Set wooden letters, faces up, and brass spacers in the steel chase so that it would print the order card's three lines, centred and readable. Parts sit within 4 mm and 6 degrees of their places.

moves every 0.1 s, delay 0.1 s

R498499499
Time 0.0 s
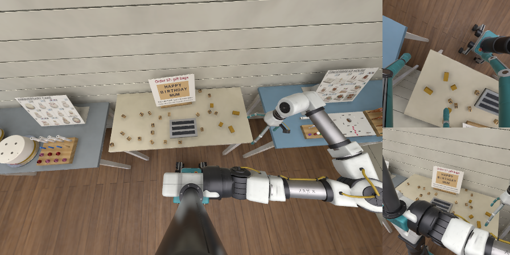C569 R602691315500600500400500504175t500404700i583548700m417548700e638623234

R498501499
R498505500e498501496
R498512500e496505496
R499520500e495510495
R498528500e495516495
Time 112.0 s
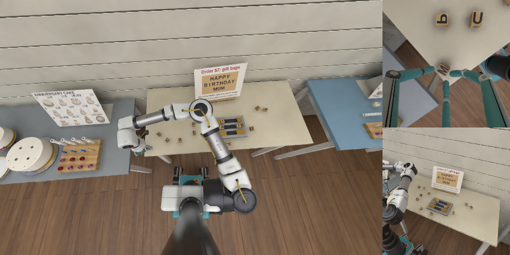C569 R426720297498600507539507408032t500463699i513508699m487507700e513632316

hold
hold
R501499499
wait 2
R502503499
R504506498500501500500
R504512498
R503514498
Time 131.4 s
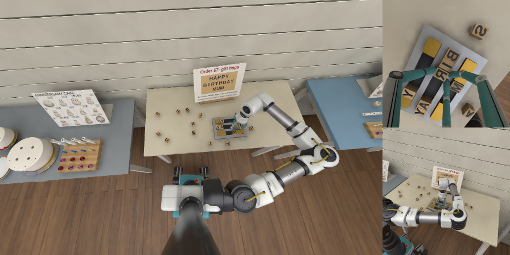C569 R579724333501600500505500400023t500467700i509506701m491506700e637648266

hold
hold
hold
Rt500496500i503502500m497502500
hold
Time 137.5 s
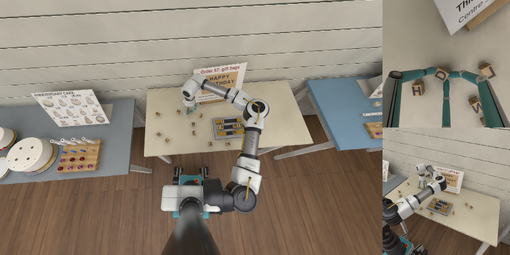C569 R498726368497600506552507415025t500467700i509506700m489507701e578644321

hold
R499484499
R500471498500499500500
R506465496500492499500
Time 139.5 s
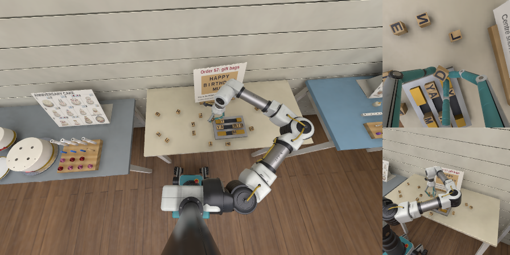C569 R543714346499600506565497576024t500467700i509506700m490506701e619642294

R543503479499447495500e530506463
R537503482499454496500
R529502485499463497500
R518501490499477498500
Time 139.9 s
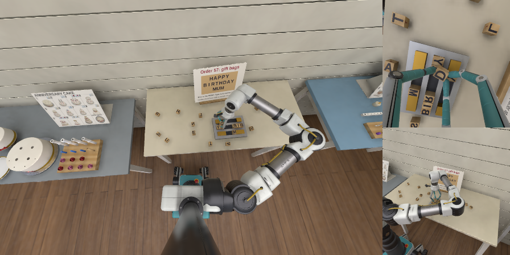C569 R557716340500600505513495599024t500467700i509506700m490506701e627644283

hold
hold
hold
hold
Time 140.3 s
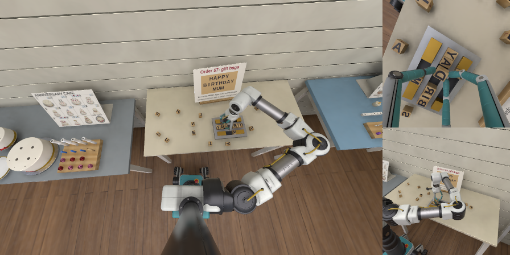C569 R562716338501600504493496600024t500467700i509506700m490506701e630645279

R499501500501500500500
R500503501502501500500
R500508501
R500512500502501499500
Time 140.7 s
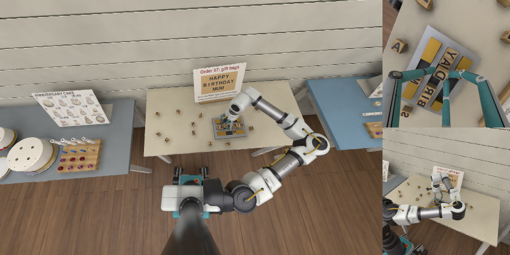C569 R562717338501600506494494600024t500467700i509506700m490506701e630646279

R499513500
R499511499
R499507498
R499504497
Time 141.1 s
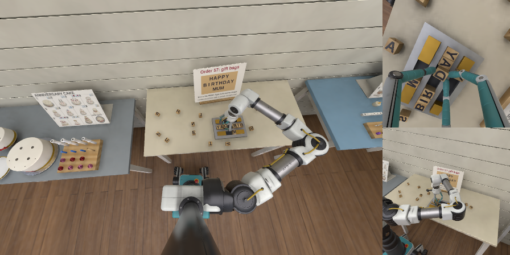C569 R562721338502600507494494600024t500467700i509506700m490506701e630647279

R499501497
R499501497
R498502499498500500500
R497504501495500500500
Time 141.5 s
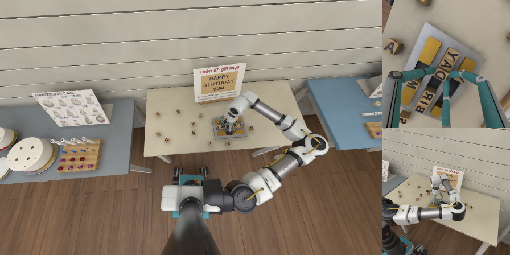C569 R562722338502600506494494600024t500467700i509506700m490506701e630647278

R496504503493500500500
R496504503492500499500
hold
hold
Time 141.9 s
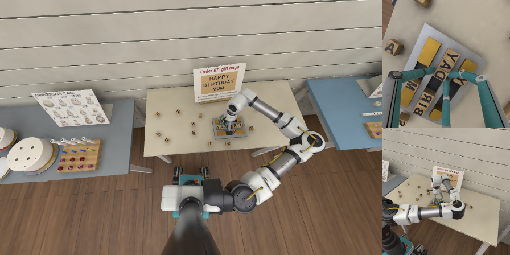C569 R561724338502600499494501600024t500466700i509505700m490505701e629648282

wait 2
Rt500497500i502501500m497502500
Rt500496500
Rt500495500i502501499
R499499499t500498500i502501500
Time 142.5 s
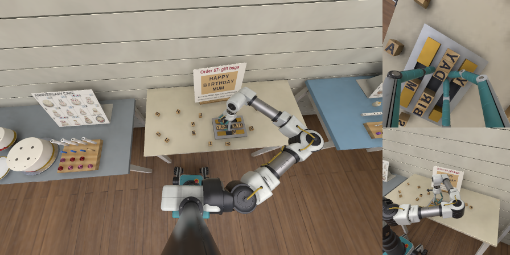C569 R561724338502600498494502600029t500463700i510506700m488507701e628648283

Rt500501500i503501500
Rt500501500m500500499
hold
hold
Rm499500500
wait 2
R499488499
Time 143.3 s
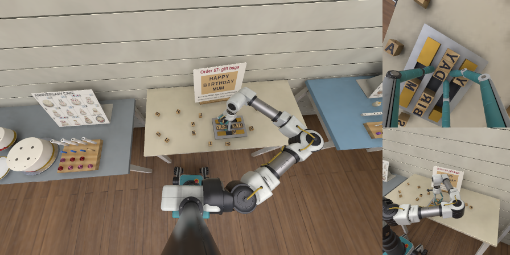C569 R561724338502600498494502600032t500463700i513507700m487507700e628648283

R497479500
R488477504500502500500
R474483509500504501500e485492519
R455489517499507501500e472491534
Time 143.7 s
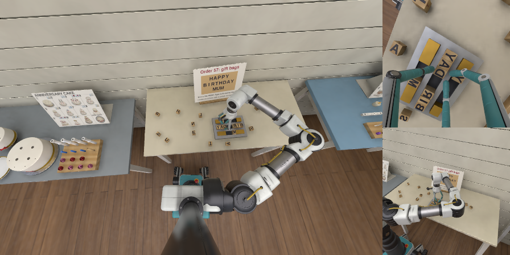C569 R559719339502600498495502600032t500463700i513507700m487507700e627647284

R439492523499510501500
R429493526499512500500
R425494527499513500500
R424496528500513501500
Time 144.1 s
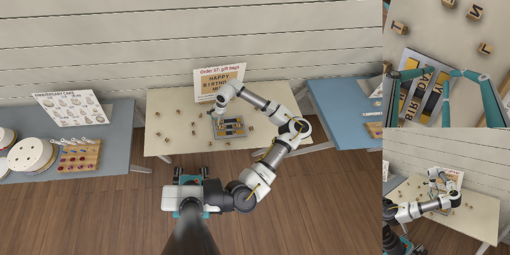C569 R539717348501600496507504600032t500463700i513507700m487507700e612643301

R423497528500513501500e440498542
R424498528500513501500e437497538
R424500528500513501500
R424502528500514501500
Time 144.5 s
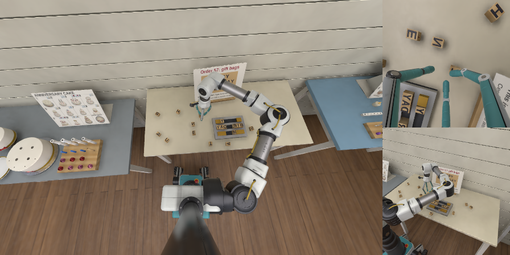C569 R516716357500600495521505598032t500463700i513507700m487507700e592642315

R424504528500514501500
R424505528500513501500
R426506527500513501500
R435506523500511501500
